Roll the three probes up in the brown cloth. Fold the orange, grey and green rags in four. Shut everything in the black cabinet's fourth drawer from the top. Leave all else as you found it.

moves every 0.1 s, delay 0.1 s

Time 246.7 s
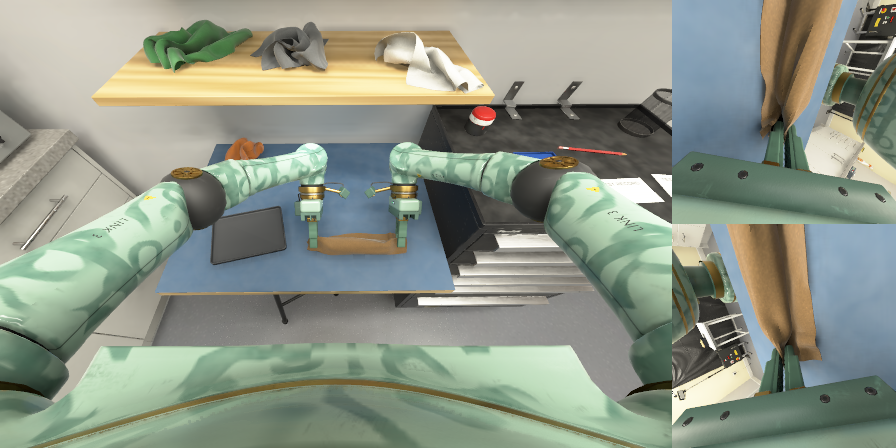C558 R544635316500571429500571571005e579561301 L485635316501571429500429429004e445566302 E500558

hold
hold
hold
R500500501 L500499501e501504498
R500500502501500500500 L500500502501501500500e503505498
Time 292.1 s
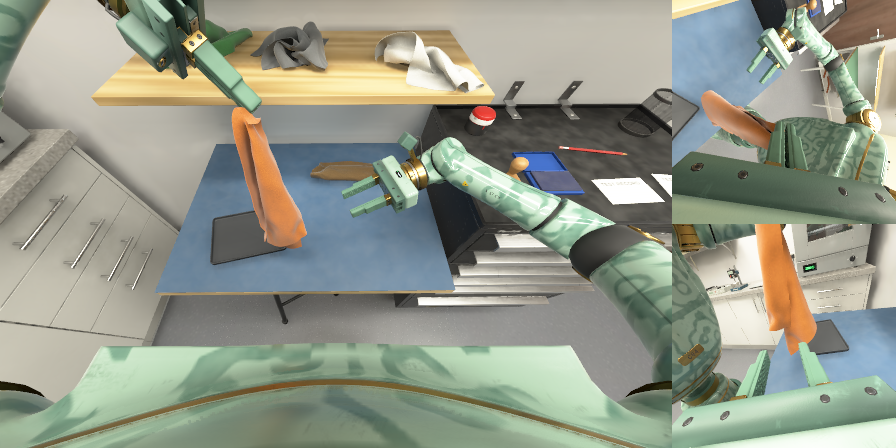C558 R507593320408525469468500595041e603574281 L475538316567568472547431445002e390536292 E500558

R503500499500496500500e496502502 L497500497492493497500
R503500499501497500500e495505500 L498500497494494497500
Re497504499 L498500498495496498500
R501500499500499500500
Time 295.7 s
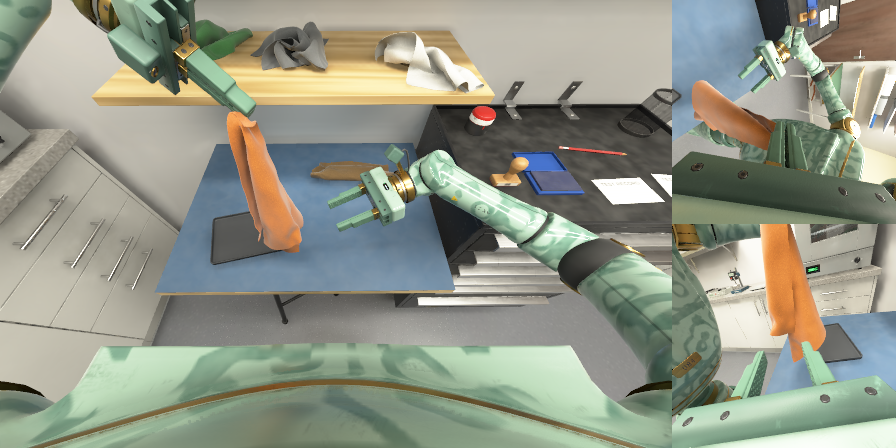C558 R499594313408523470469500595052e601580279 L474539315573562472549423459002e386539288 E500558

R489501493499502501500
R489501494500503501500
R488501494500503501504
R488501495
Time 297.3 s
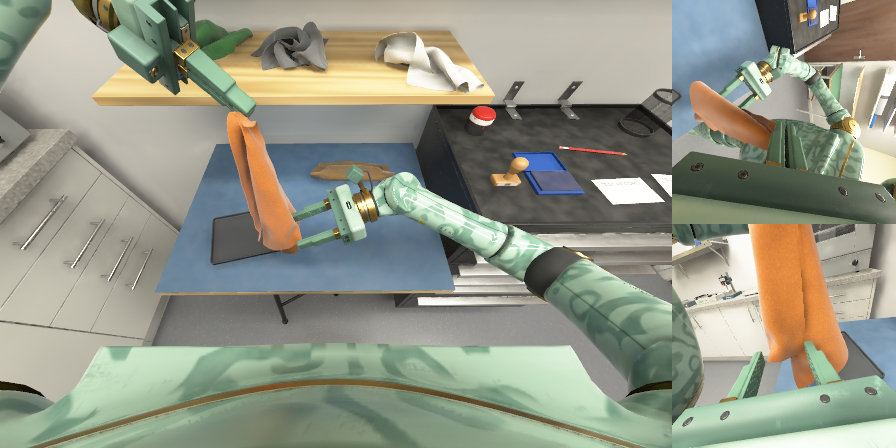C558 R480597306406521475474500597056e591587279 L474539315573562472549423459002e386539288 E500558

hold
hold
R500499500500500500490
hold
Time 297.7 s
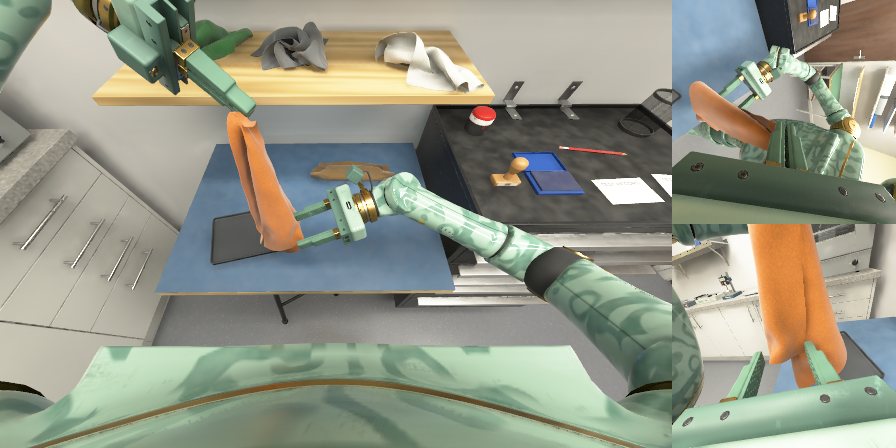C558 R480597306406521475474500597056e591587279 L474539315573562472549423459002e386539288 E500558

hold
R499500499
R499500499500500500490
hold
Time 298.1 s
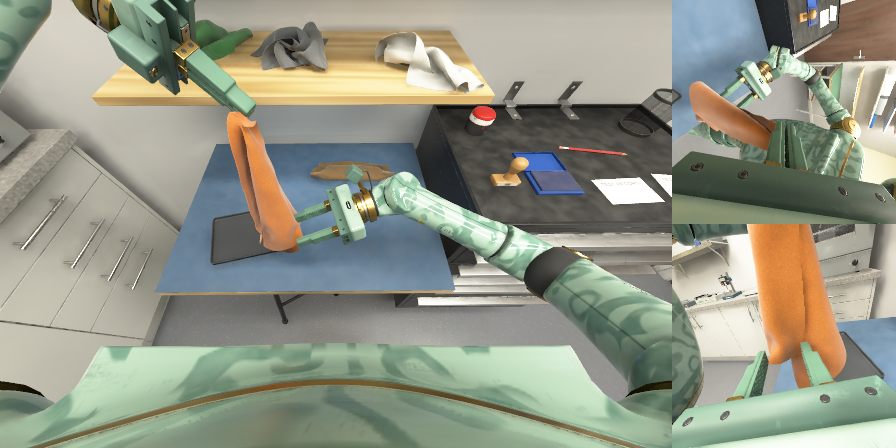C558 R480597306406521475474500597036e591587279 L474539315573562472549423459002e386539288 E500558

hold
hold
R500499499500500500490
hold
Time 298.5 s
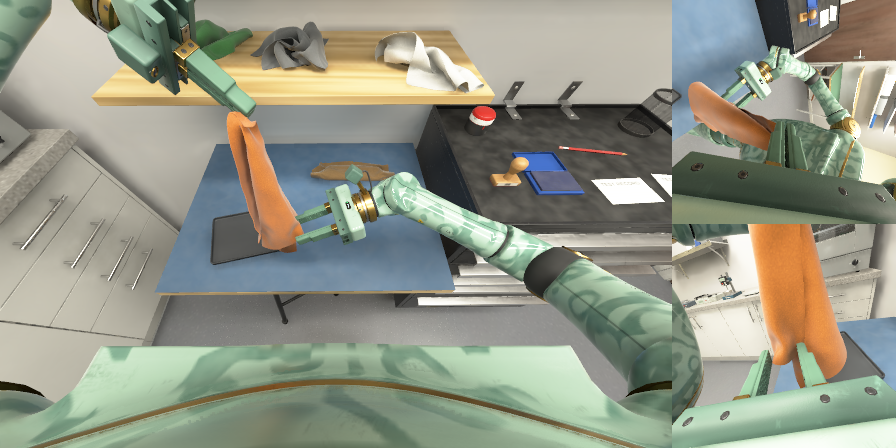C558 R480597306406521475474500597026e591587279 L474539315573562472549423459002e386539288 E500558

R500500500
hold
hold
R499500499500500500490
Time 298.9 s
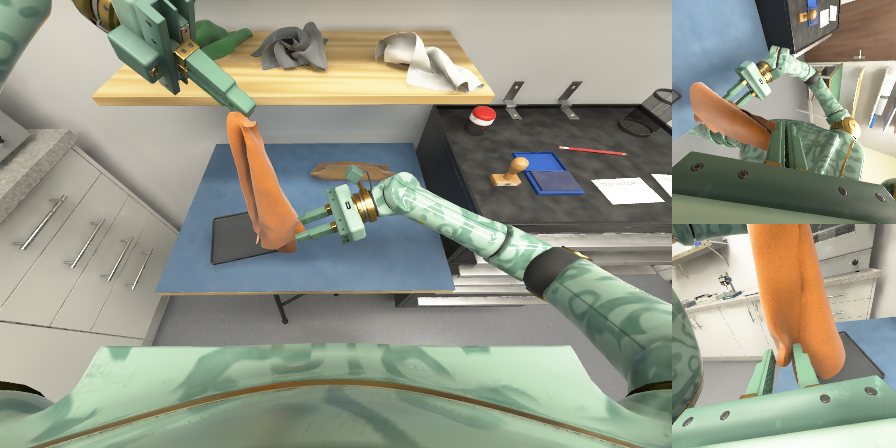C558 R480597306406521475474500597026e591587279 L474539315573562472549423459002e386539288 E500558

hold
hold
hold
R500499499500500500492
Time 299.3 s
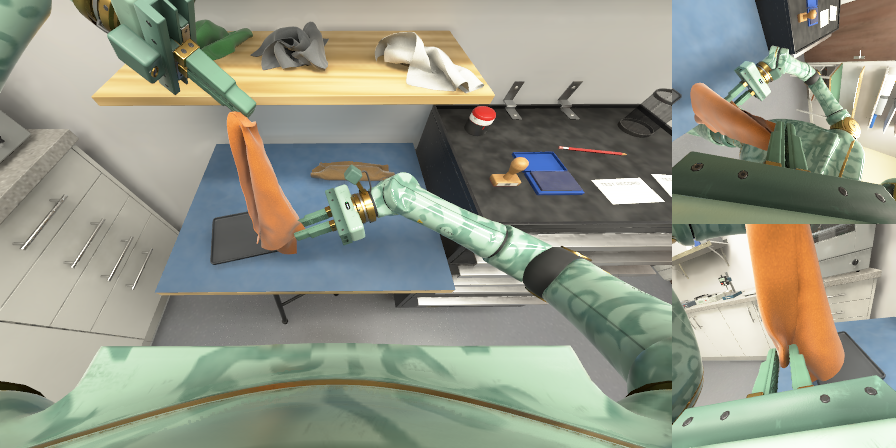C558 R480597306406521475474500597016e591587279 L474539315573562472549423459002e386539288 E500558

R500499499500500500492
R499500500500500500495
hold
hold
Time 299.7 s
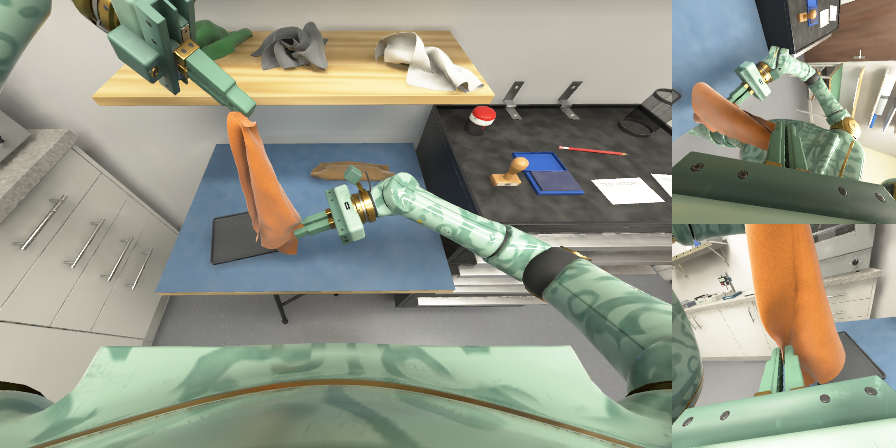C558 R480597306406521475474500597003e591587279 L474539315573562472549423459002e386539288 E500558

hold
hold
R500499499
hold
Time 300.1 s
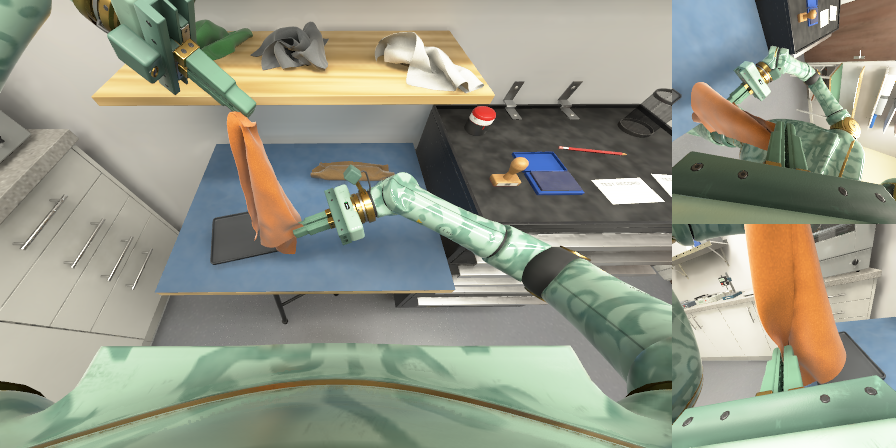C558 R480597306406521475474500597003e591587279 L474539315573562472549423459002e386539288 E500558

hold
hold
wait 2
R504499499500500498500 L500500500502501500500
R509498499501501496500 L501500499503502500500
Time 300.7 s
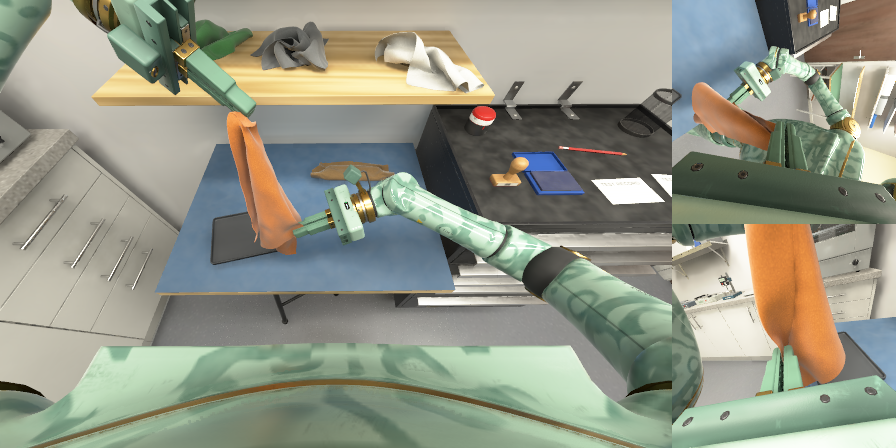C558 R480597306406521475474500597003e591587279 L474539315573562472549423459002e386539288 E500558

R514497500501501495500 L502500499505504500500
R518497500501501494500 L502501498507505501500
R520496500501502492500 L502502498508505501500
R520495499501502492500e521480503 L501502498508505501500
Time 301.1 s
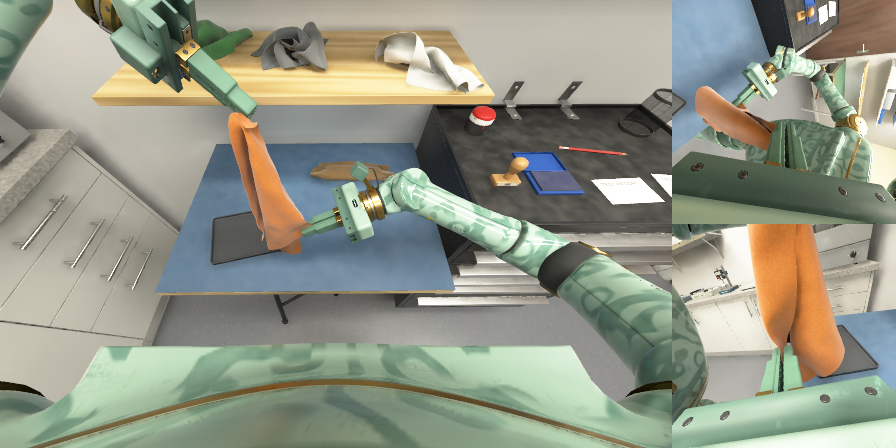C558 R485596306407528476476501597003e596583279 L474539315572564473547427451002e387539289 E500558

R519495499501501492500 L501502499507505500500
R519495500501501493500 L500502499507505500500
R520495500501502493500 L500503498507505501500
R519495500501502493500 L500503498507505501500
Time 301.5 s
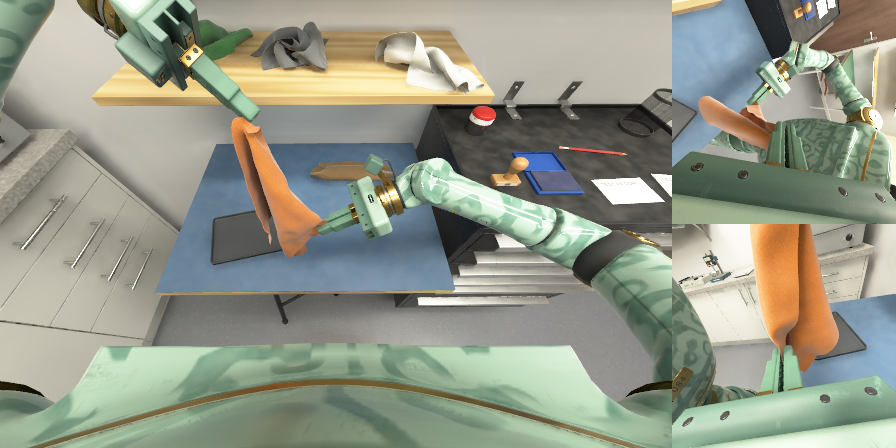C558 R493594306410539479479502598003e604575280 L474540314569568475543433440002e388539289 E500558

R519494500501501493500 L500503498507505501500
R519493500501501493500 L499504498507504500500
R519493500501501493500 L499505498507504500500
R519493500501502493500 L500506498507505501500
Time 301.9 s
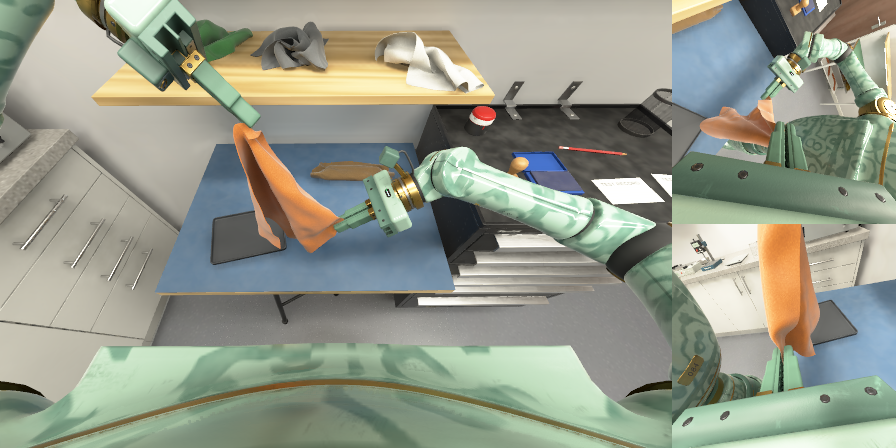C558 R502592306414548482482503598003e611568279 L474542314567571477539440430002e388540289 E500558

R518492500501502493500 L500505498507505501500
R518492500501501493500 L500505498506505500500
R518491501501501493500 L500506498506505500500
R517491501501502493500 L500508498507505501500
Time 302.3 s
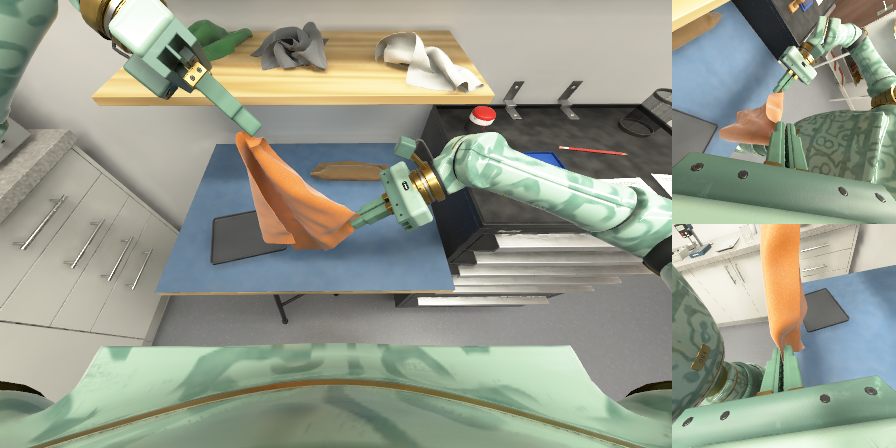C558 R510589306419557486484503599003e616561278 L474544313565573480535448422002e388542289 E500558

R518490501501502493500 L501508498507504501500
R517489500501501493500 L501507497507504500500
R517489500501501493500 L501508497507505500500
R517489501501502493500 L501509497507505501500
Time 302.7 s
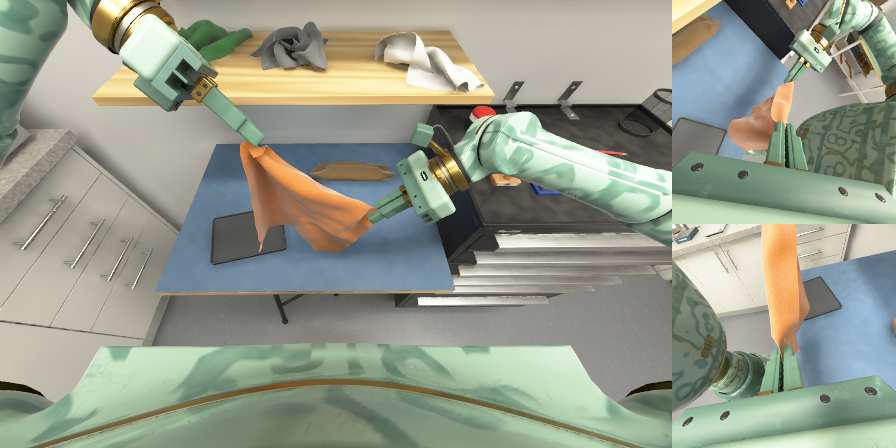C558 R517584307425565488487503599003e620555277 L475548312563576483529456415002e388544289 E500558

R517489501501502493500 L502509498507505501500
R517489501501501492500 L503509498507505501500
R516488501501501492500 L504509497507505500500
R516487501501502492500 L504510497508505500500
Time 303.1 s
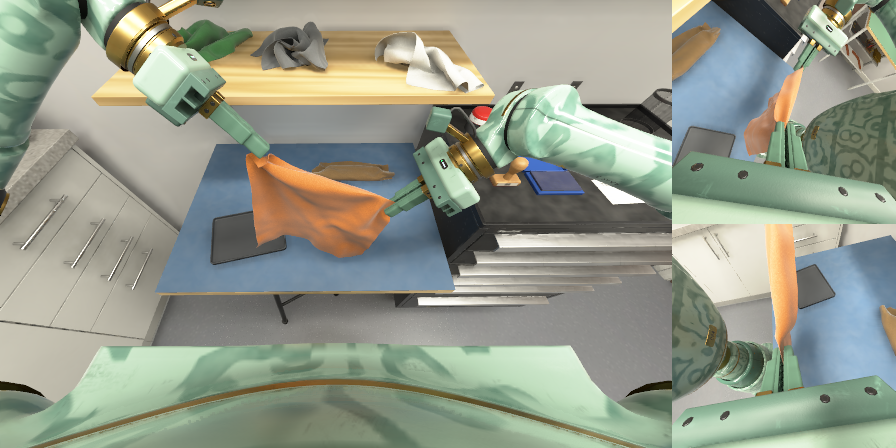C558 R525580307432573491490503599003e623548275 L475552311561578486523466409002e388547289 E500558

R516487501501502492500 L505510497508505501500
R516487501501502492500 L506510497508505501500e506511502
R515488501501502492500 L507510497508505501500
R515487501501502492500 L507510498508506500500
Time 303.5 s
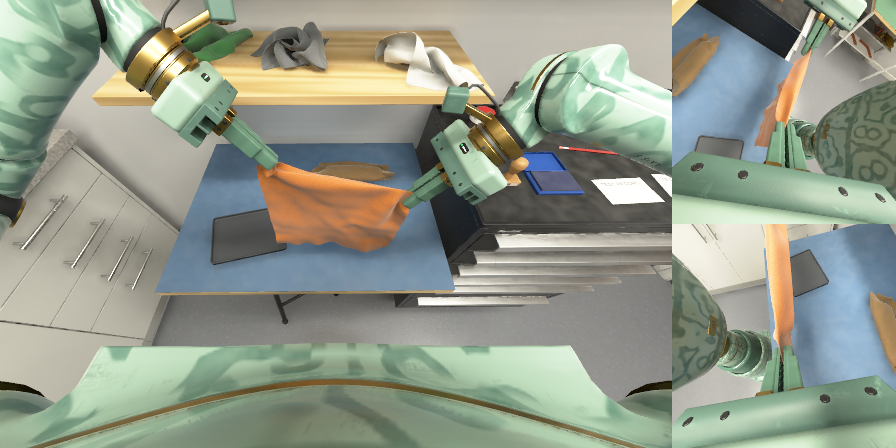C558 R531574308441581494493502600003e625542274 L478556310560580490516476404002e390551289 E500558

R515487501501502491500 L507510497508506500500
R516488501501502490500 L508510497509506501500
R515488501501502490500 L510509497509506501500
R515488501501502491500 L510509498509506501500
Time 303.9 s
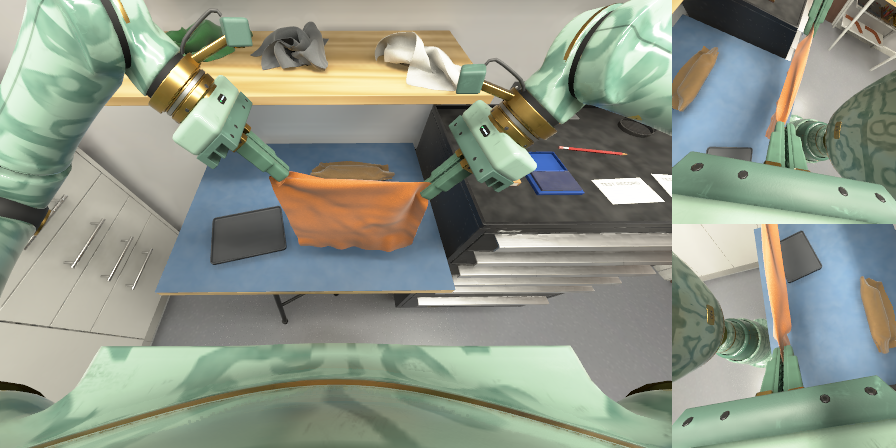C558 R538569308452588497497501600003e625536274 L481561309559581495508488401002e392555290 E500558

R512490501501502492500 L508508498508505501500
R509492500501502494500 L506505498506503501500
L503503499503502501500
hold
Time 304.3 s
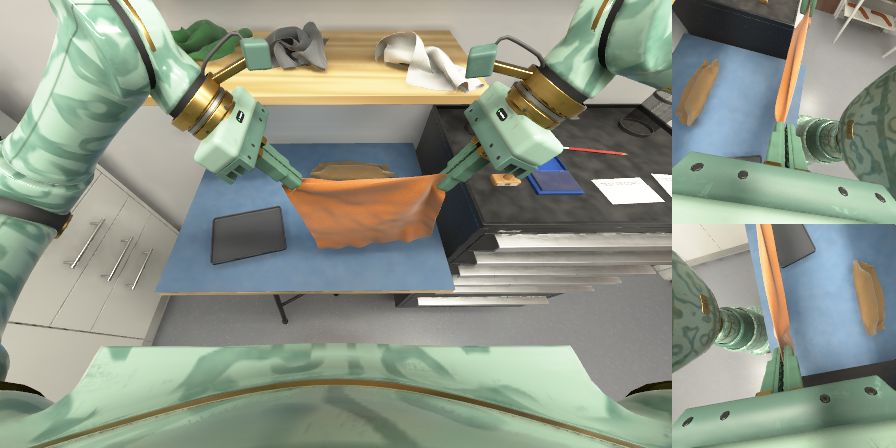C558 R543565308462593500500500600003e625531275 L485564309558581500501500400002e395558291 E500558

hold
hold
hold
hold
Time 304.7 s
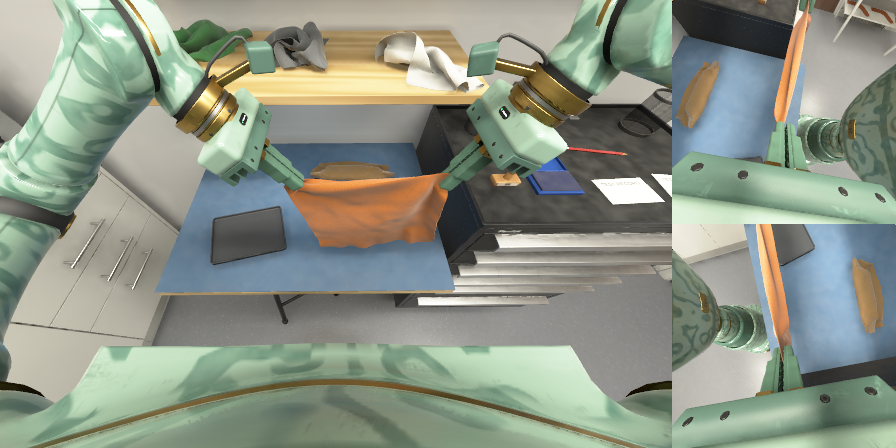C558 R543565308463593500500500600003e625531275 L486564309558581500499500400002e396559291 E500558

R501499500
hold
hold
hold
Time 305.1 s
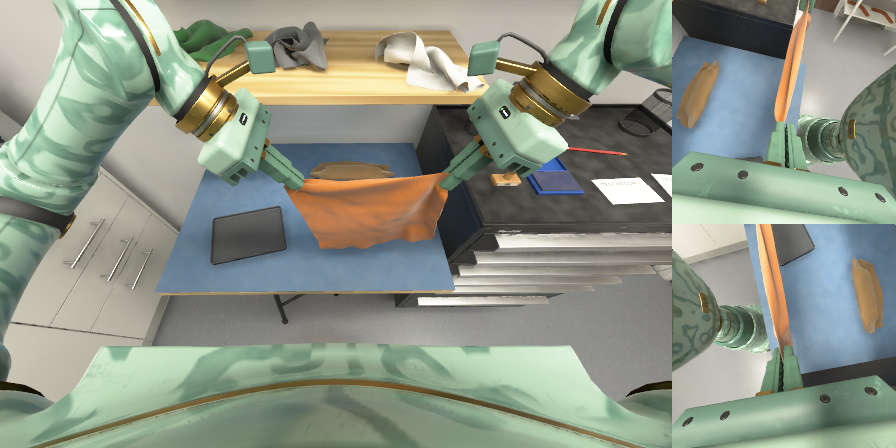C558 R543564308463593500500500600003e625531275 L486564309558581500499500400002e396559291 E500558

hold
hold
hold
hold
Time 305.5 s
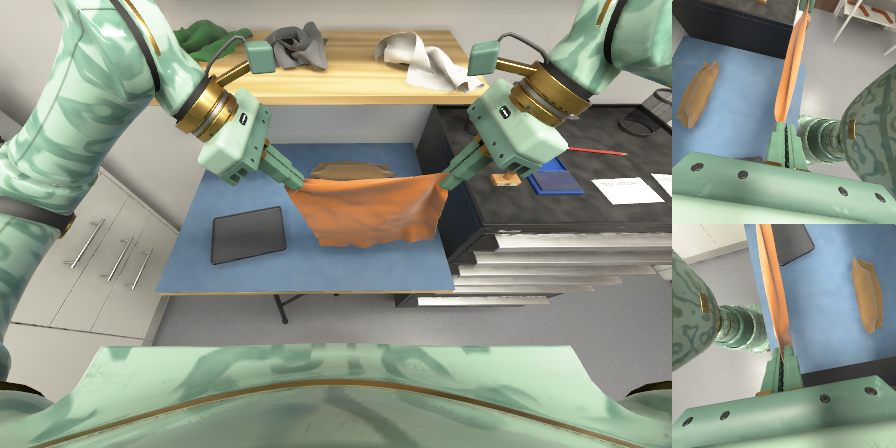C558 R543564308463593500500500600003e625531275 L486564309558581500499500400002e396559291 E500558

hold
hold
hold
hold
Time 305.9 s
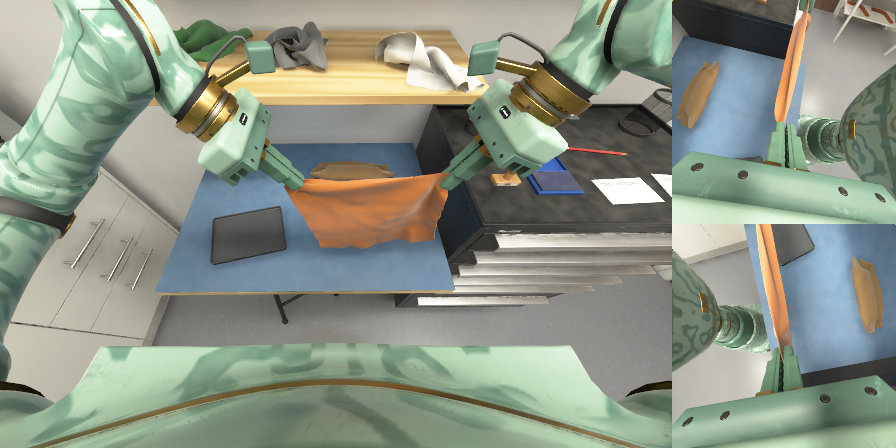C558 R543564308463593500500500600003e625531275 L486564309558581500499500400002e396559291 E500558

hold
hold
hold
R499501496 L497500496500499502500
R497503492500500499500 L495500491
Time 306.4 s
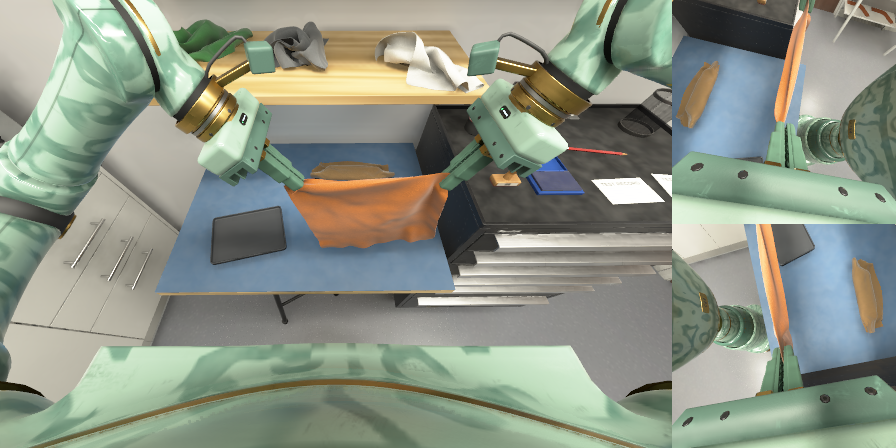C558 R543564308463593500500500600003e625531275 L486564309558581500499500400002e396559291 E500558

R495506487500500498500 L494501487500500503500
R493507484500500498500 L493502485500500504500
R493508485500500498500 L493503486500500505500
R493509487500500498500 L493503487499500505500
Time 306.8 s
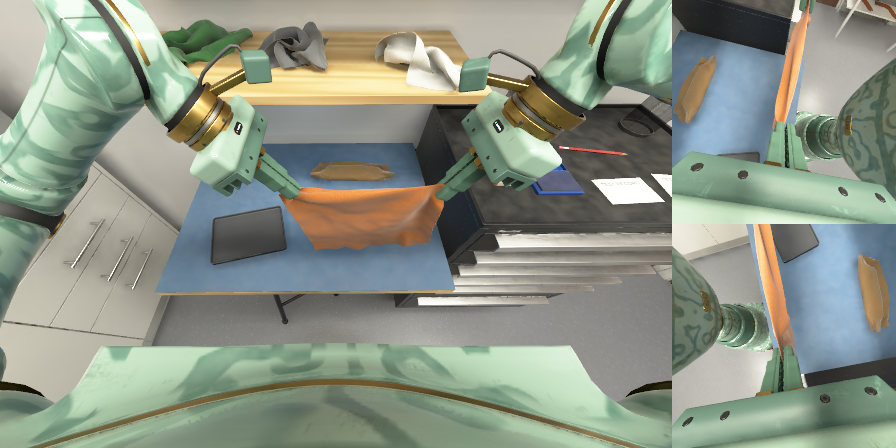C558 R541567304465594500500500600003e625531275 L484565304555583501500501400002e394557290 E500558

R494509488500500498500 L493504488499500504500
R494509489500499498500 L494505490500500504500
R494509491500499498500 L495505491500500504500e499500500
R495510492499500498500 L496505493500500504500
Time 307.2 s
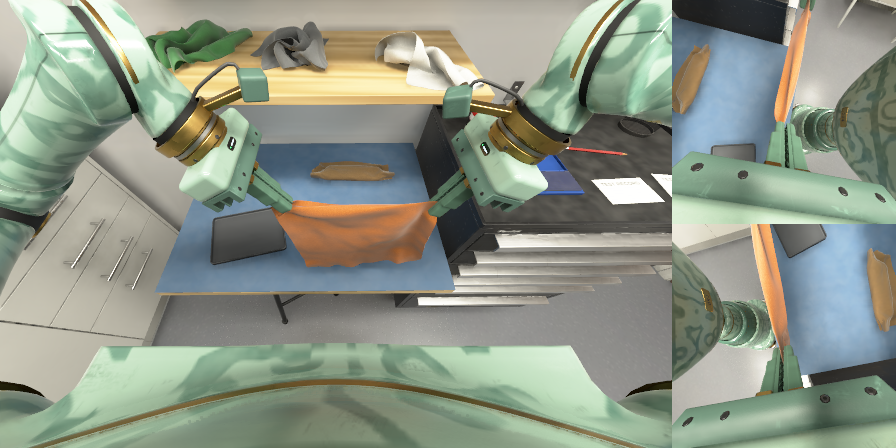C558 R538570299468595500500500600003e623532277 L481567299550586500500500400002e392555289 E500558

R496510494499500498500 L496506494500500504500
R497510495500500497500 L497507495500500504500
R498509496 L497507496500500504500
R499509497500500498500 L498507498500500504500
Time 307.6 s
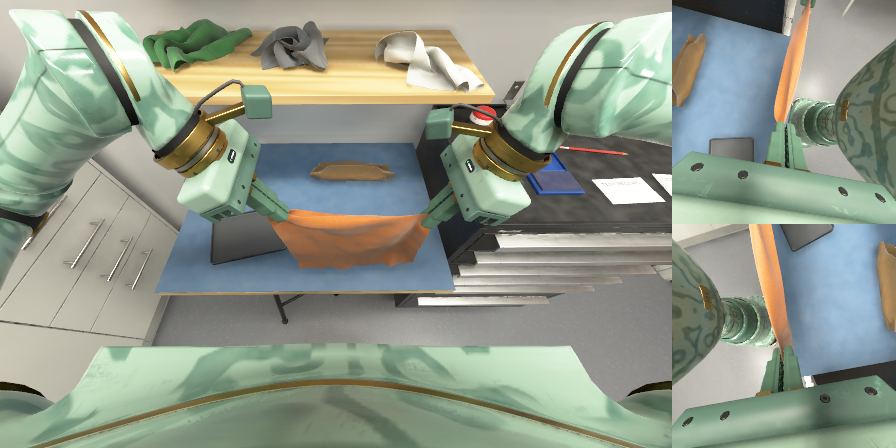C558 R537575297472596500500500600003e621533280 L480569297545589500500500400002e392554289 E500558

R500510499500500498500 L499507500
R500511501 L499508501500500502500
R500511504 L499509503
R500511506 L500511506
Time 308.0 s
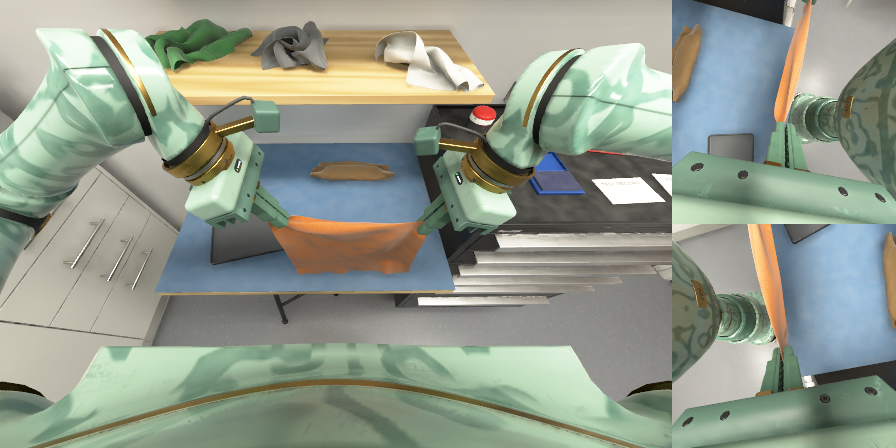C558 R536579296474597500500500600003e620534281 L479573296542591500500500400002e392555289 E500558

R500511508 L500512508
R500511509 L500511509
R500510510 L499511510
R500509509501500500500 L499510509501499500500
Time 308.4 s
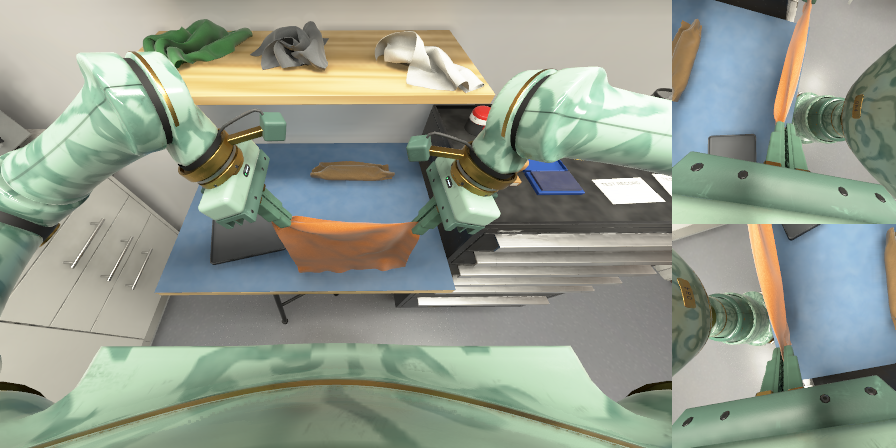C558 R536584300474597499500500600003e620538281 L479578300542591500500500400002e392559288 E500558

R500509509502501500500 L500509509502499500500
R500509509502501500500 L500509509502499500500
R500508510503501500500 L500509510502499500500
R500507510 L499507510502499500500
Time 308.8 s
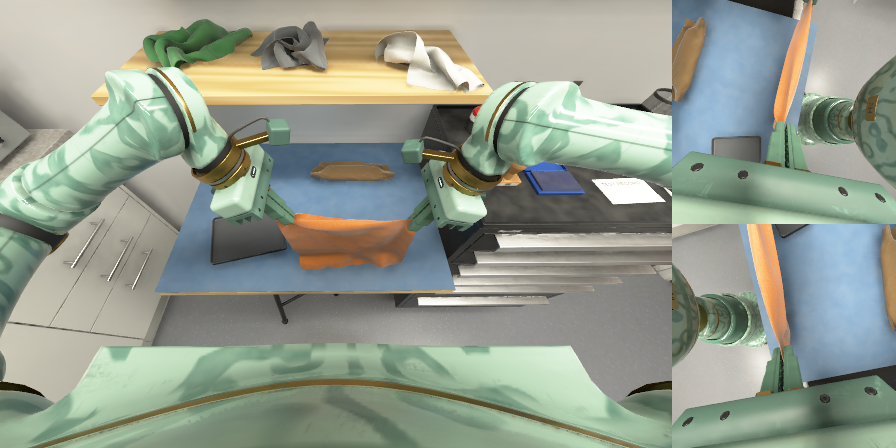C558 R536588304474597501500499600003e619540282 L479582304542591502501501400002e393562287 E500558

R501505506 L499504506e502506498
Le502504499
hold
R500499499
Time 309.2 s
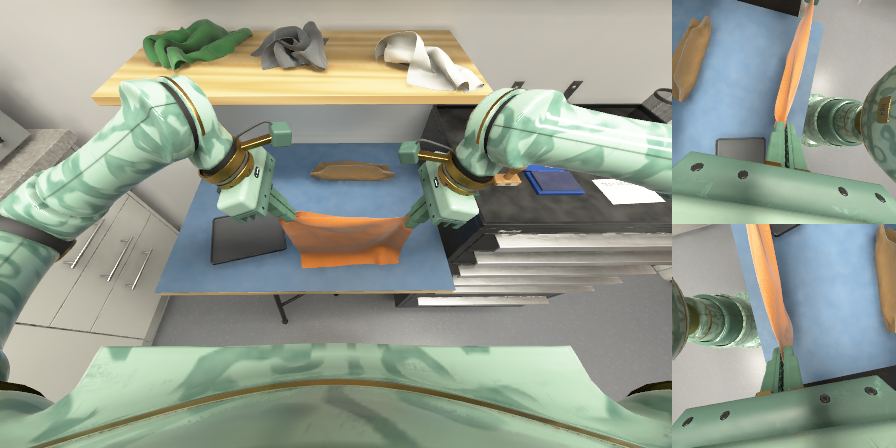C558 R536591307474597503501497600003e619542282 L479584307542591504502503400002e394565286 E500558

hold
R500501502501500500500 L500501502
R500504506 L500504506501499500500
R500507509502501500500 L500507509502499500500
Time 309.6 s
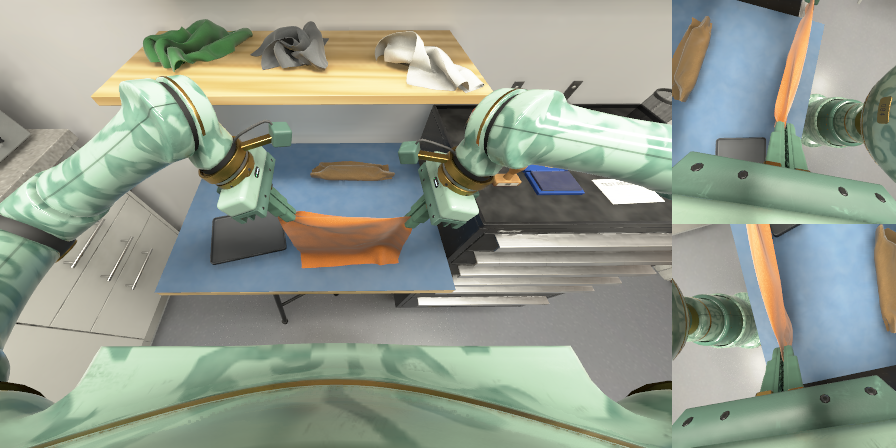C558 R536591307474596504501496600003e619542282 L479584307542591504502503400002e394565286 E500558

R500508511502501500500 L499508511503499501500
R500507511502501500500 L499508511
R500507511503500500500 L500508511502499500500
R500508512503500500500 L500507512502499500500
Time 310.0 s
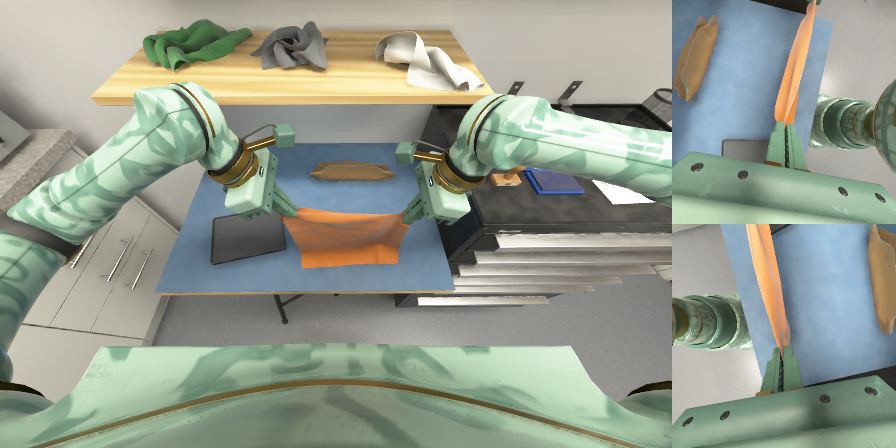C558 R536594312474596506502494600003e618544283 L479588311541591507503506400002e395567285 E500558

R500507511502501500500 L500507511503499500500
R500507511502501500500 L500508511503499500500
R500508511503501500500 L499508511502499500500
R500508511503501500500 L499507511502499500500
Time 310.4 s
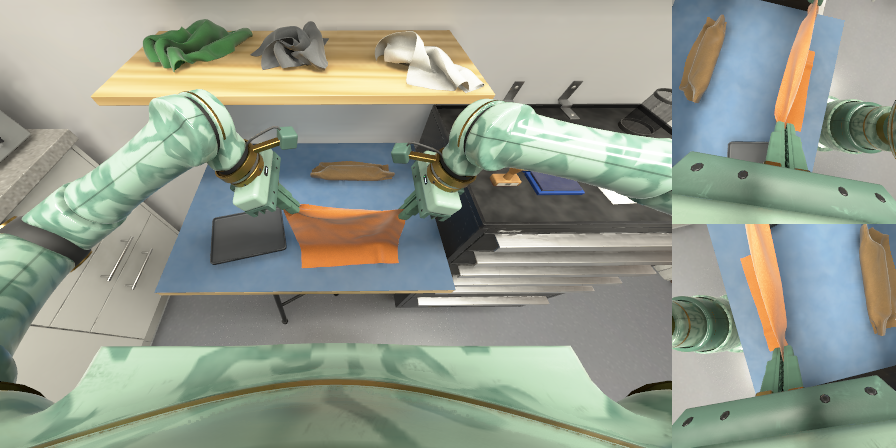C558 R536598316474596509502491600003e617547283 L479591316541590510504509401002e396570284 E500558

R500507511503501500500 L500507511503499500500e505509497
R500507511503501500500 L500508511503498500500e505510496
R500507511 L500508511503498500500e504508497
R500508510503501500500 L499508511503499500500e504507498
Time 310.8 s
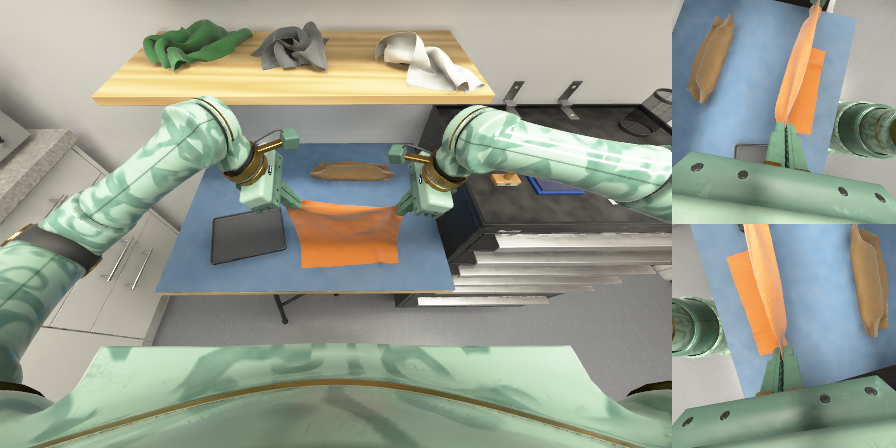C558 R536601322474596513504487599003e616549284 L479595321541590513506512401002e398574283 E500558

R500508511503501500500 L500507511503499500500e504507498
R500508511503500500500 L500507510503499500500
R500507511503500500500 L500507510503499500500
R500507511503501500500 L499508511503498500500
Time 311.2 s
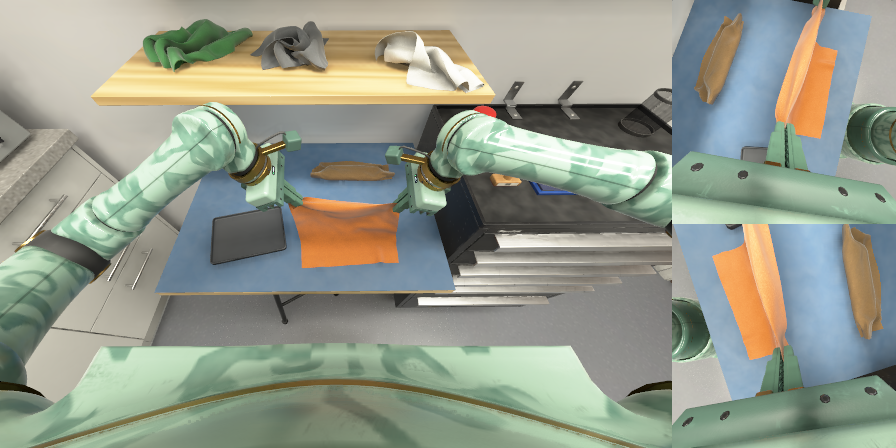C558 R536605326475595517504484599003e614551284 L479598326541589517508516402002e399577282 E500558

R500507511503501500500 L500508511
R500507511503501500500 L500508511502499500500
R500507511503501500500 L500507511503499500500
R500507510503501500500 L500506510503499500500
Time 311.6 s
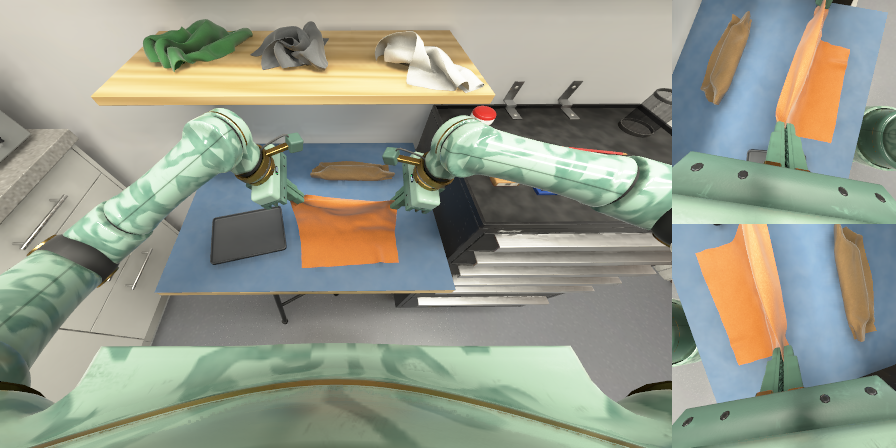C558 R536608331475595521505480598003e613554285 L479602331541589521509519402002e401579282 E500558

R500505508 L500505508502499500500
R500503505 L500503505
hold
R500500500501500500500
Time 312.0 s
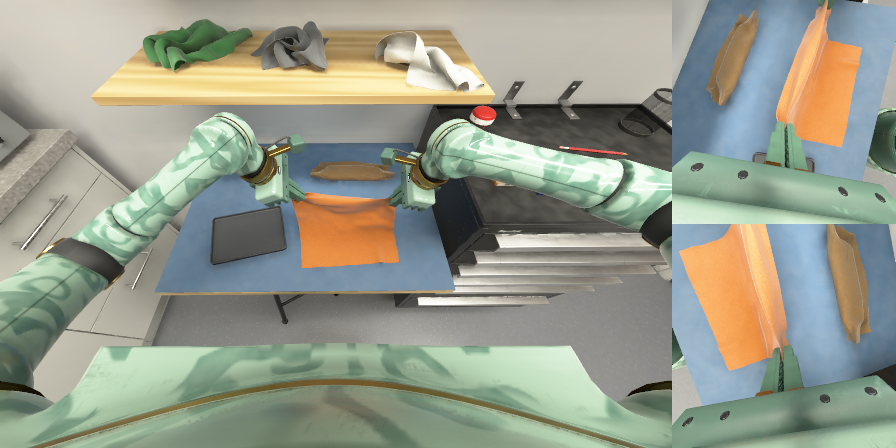C558 R536611335475594523506477597003e612555285 L479604335541588524510521403002e402580281 E500558

R500499499
hold
hold
hold
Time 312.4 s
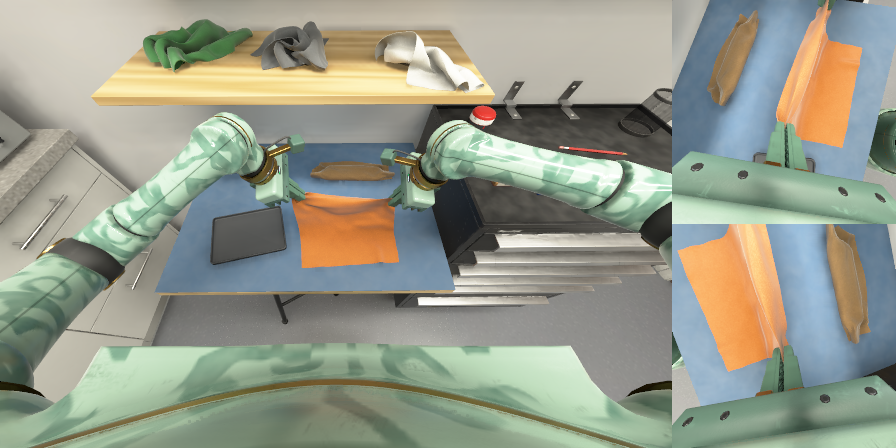C558 R536611335475594524506477597003e612556285 L479604335541588524510521403002e402580281 E500558

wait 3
R500501503 L500502501501499501500
R500503506501501499500 L500504503502499502500
R501506509502501498500 L501506503502500502500
R501507510502500497500 L502507503502500503500
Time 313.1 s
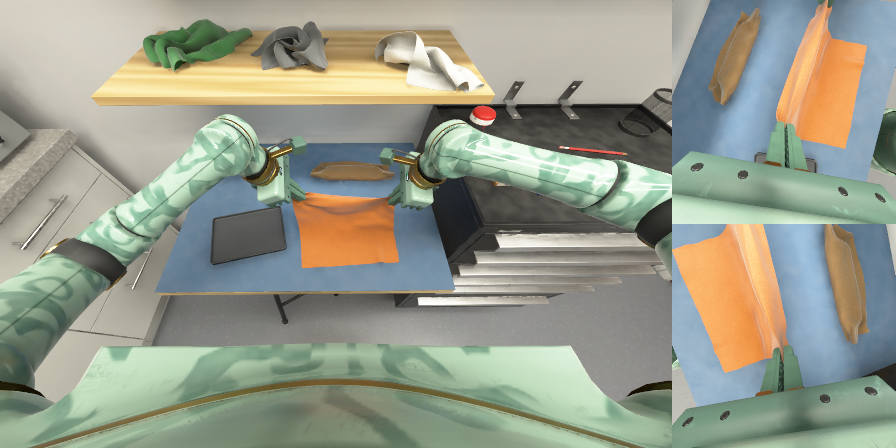C558 R536612337476594525506476597003e611556286 L479605336539588525511523403002e403581281 E500558

R500507507503500498500 L502508502503499503500
R500506504503501498500 L501507500503498502500
R501504500504501499500 L501506497504498501500
R501503497505501499500 L501505495504499501500
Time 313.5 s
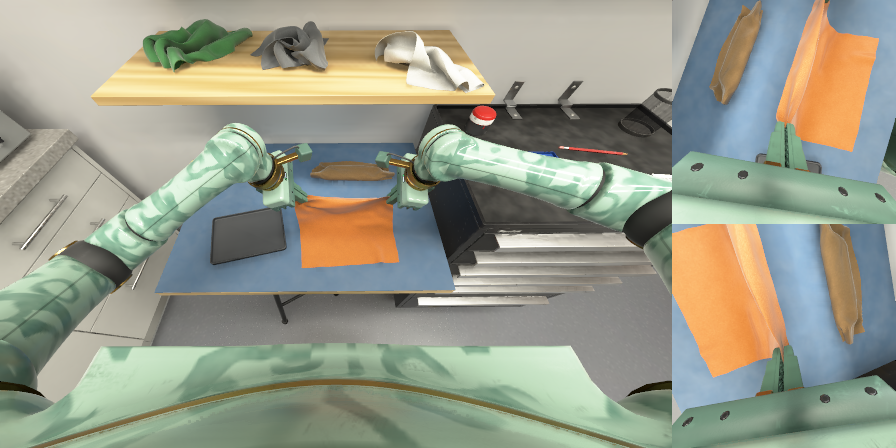C558 R537615340480594529506472596003e609557287 L480609336536589529511527404002e404582281 E500558

R502503494505501500500 L502505492504499500500
R502503492504501500500 L502504489504498500500
R501502490504501500500 L501505487505498500500e498510486
R501502490505501500500 L500504487505498500500e498510486
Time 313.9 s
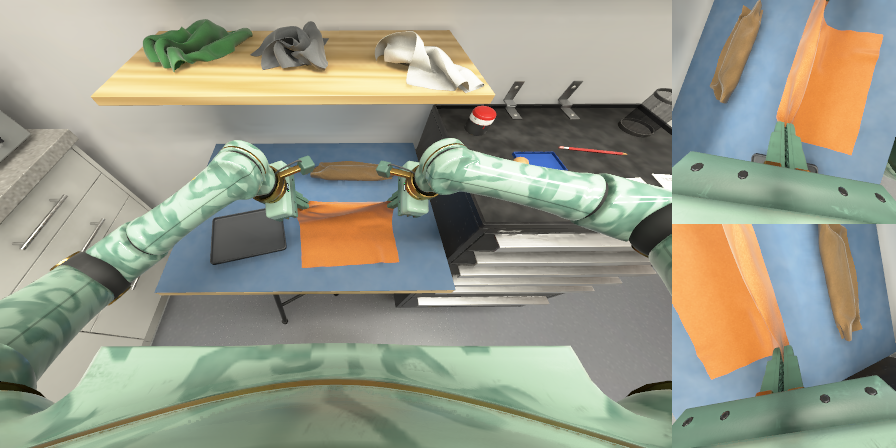C558 R537616337480592535507466594003e611559284 L481611333535587536513533407002e404585277 E500558

R501503490505501500500 L500505487504498500500
R501503491504501500500 L501505488504498500500
R501503492504501500500 L502505489504498500500
R501503491504501500500 L501505490504499500500
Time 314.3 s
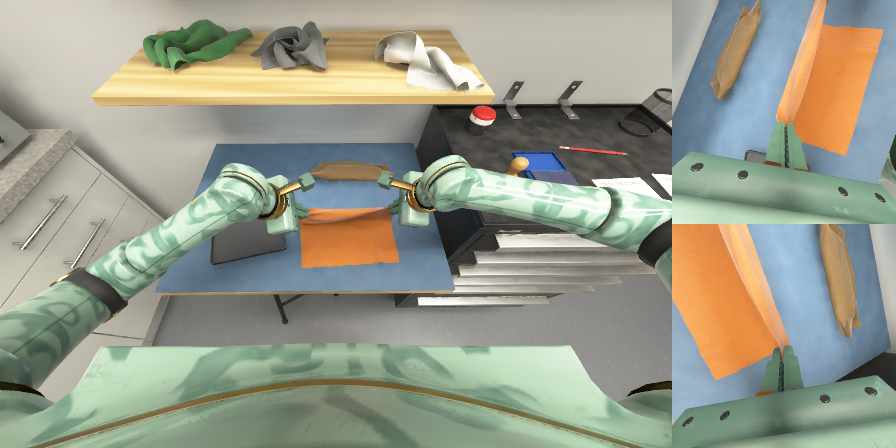C558 R538617333481589541509460591003e613561281 L481613328534584542516539409002e403589272 E500558

R501503492504501500500 L501506490504499500500
R501504492504501500500 L501506490504498500500
R501505492504501500500 L501506490504498500500
R501504491505501500500e503503494 L501506490504498500500
